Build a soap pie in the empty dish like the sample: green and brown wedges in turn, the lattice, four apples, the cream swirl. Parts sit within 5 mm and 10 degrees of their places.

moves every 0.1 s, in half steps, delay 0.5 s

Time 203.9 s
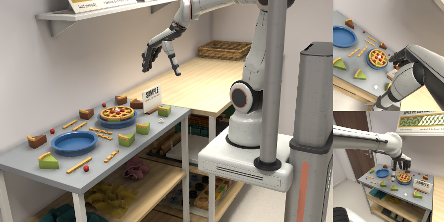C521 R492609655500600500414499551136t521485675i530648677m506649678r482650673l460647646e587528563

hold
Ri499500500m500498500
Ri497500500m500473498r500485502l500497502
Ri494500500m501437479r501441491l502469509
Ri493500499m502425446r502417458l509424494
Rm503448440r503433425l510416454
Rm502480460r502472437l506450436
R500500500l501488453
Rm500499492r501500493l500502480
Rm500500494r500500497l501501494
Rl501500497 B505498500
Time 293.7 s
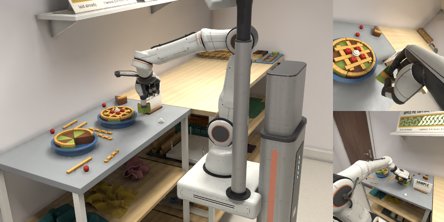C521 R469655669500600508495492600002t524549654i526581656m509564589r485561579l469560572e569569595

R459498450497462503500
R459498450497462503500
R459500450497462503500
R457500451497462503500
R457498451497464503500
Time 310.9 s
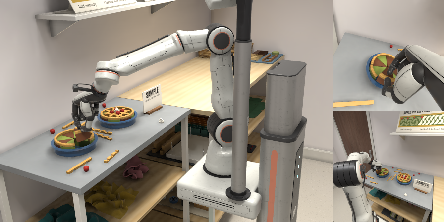C521 R413653597482598490441498581001t524550655i526581657m509564588r486561579l469559572e547568599

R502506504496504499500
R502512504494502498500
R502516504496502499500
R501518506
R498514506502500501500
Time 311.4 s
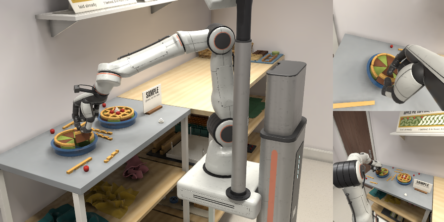C521 R413653597481598489442498581001t524550655i526581657m509564588r486561579l469559572e547568599

R494508510505500504500
R493502512506500505500
R496502507506500505500
R500506503506500505500
R503508500506500505500
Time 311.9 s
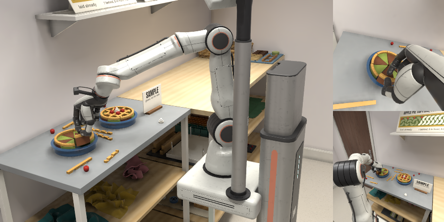C521 R413657598481597486443501582001t524550655i526581657m509564588r486561579l469559572e546568599

R504506498505500504500
R503502500
hold
hold
R504506501500500503500
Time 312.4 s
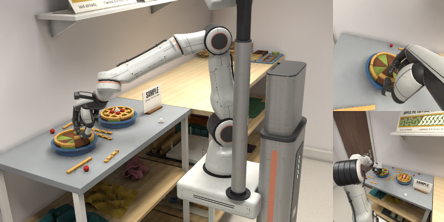C521 R411660600478597491443494582001t524550655i526581657m509564588r486561579l469559572e545568599

R506516499502500504500
R506518499502500504500
R504516498
R504512498502500501500
R503508500
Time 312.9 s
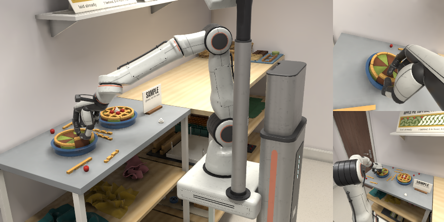C521 R411661599476597493443492582001t524550655i526581657m509564588r486561579l469559572e545568599

hold
hold
hold
R502500501t501504499i500496498
Rt501500500i500499500
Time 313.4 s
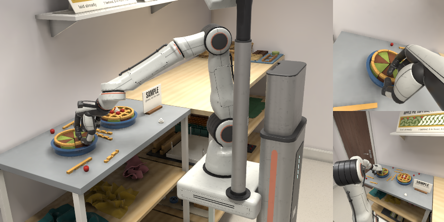C521 R412665599474596494443490582001t524550655i526581657m509564588r486561579l469559572e545568598

Rt500499500i500501500
Rt499498500i500502500
Rt500497500i500503500
Rt500493500i499508500m500498507r500500504l500499502
Rt500495500m500499508r500499506l501497508
Rm500500508r500495507l501498505
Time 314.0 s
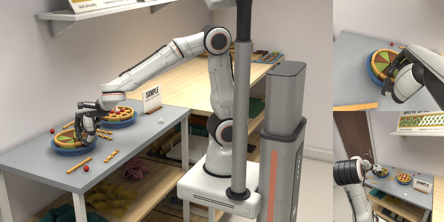C521 R412666599474596494443490582001t525550655i526581657m509564588r486561579l469559572e544568598

Rm500500509r500497507l501497505
Rt500500499r499501505l501498504
Rm500499506r500501505
Rr500500503l501500503
hold
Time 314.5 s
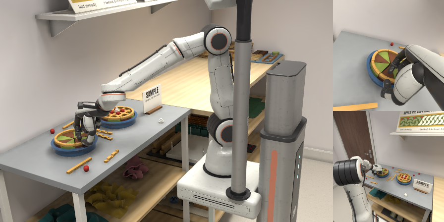C521 R412666599474596494443490582010t524544655i525589657m509562594r486561583l469558576e544568598

Rr500499502l500501502
hold
R502490501
R502474501
R510464501500494497500
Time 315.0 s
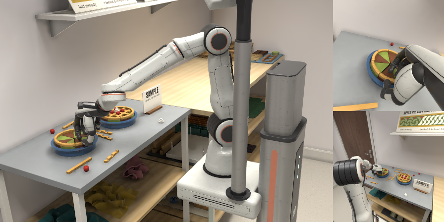C521 R412666599474596494443490582011t524543654i525590657m509562605r486558592l470555583e544568598

R524464496501486496500
R539476494502478491500
R550494490503472487500
R557508488504468485500
R561514486507466485500
R561516486507466485500
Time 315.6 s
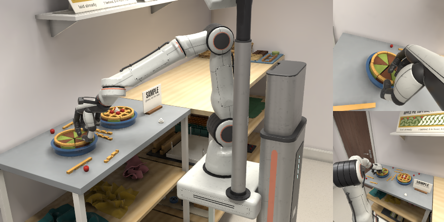C521 R413661599476597494441490580011t524543654i525590657m509562605r486557594l470555585e547568599

R561524486506464487500
R556528489507468488500
R549526491506474490500
R538522492505478491500
R526516493502484494500
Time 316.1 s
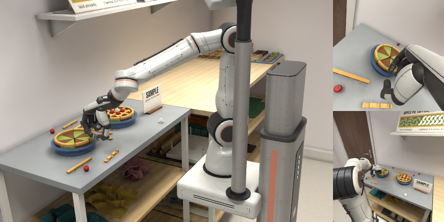C521 R428661595489599494420494560011t524543654i525590657m509562605r486557594l470555585e560567602

R515510497501492496500
hold
hold
hold
R503510503t500502500i500498499
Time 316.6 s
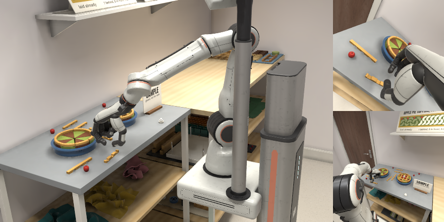C521 R441668592499600500407499537011t524543654i525590657m509562605r486557594l470555585e570569604

R506520505500502500500i500497499m500500499r500500499l500500499
R508528506i500498500m499500500r499500500l501500500
R505530504t500501499i500498499r500500499l501500500
R502528504t500500501i499500500m500500501r500500501
R502524501t500500501i499500500r501500500
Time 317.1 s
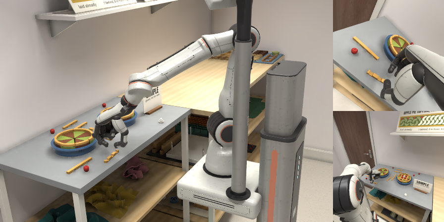C521 R443669592500600500406500535011t524543654i525590657m509562605r486557594l470555585e570569604

R502518501i500500501r500500501
R502512501r499500500
R502506501r499500500
hold
hold
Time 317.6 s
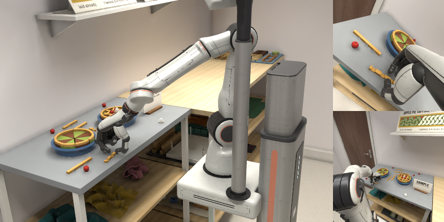C521 R444677593500600500407500536008t524545654i525588656m509561605r486557594l470555584e568568603

R502500501t500505500i500496501
R502494501
Rt500504500i501495500
Rt500503500i501494500
Rt500503500i501494500
Rt500503500i500494500
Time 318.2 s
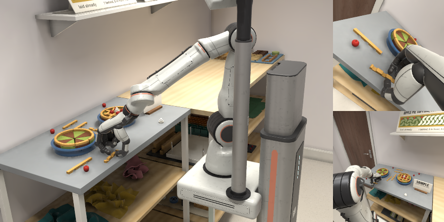C521 R443679593500600500407500536008t524545655i525587656m509561605r486557594l470555584e567568603

Rt500500498i500498498r500500499
Rt501503497i501496497m500500497r500500497l500500498
R502498501t501506496i501494496m500499495r500500496l501500496
R502488501t501507497r500500496l501501496
R499476502t501508497i501493497m500500495r500500496l501501496
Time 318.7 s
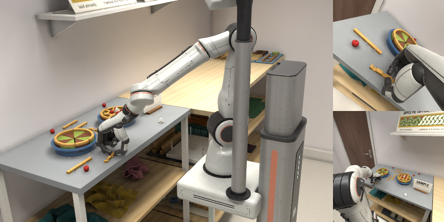C521 R443678593500600500407500536000t524551655i526580658m509561605r486557594l470555584e567568603

R493462505500502500500m500500495r500500496l501501496
R484452510498504499500m500500496r500501496
R464448522498504496500m500500496r500501496l500501497
R443448533498506493500m500500496r500501496l500501497
R431454542498508493500m500500496r500501496l500501497
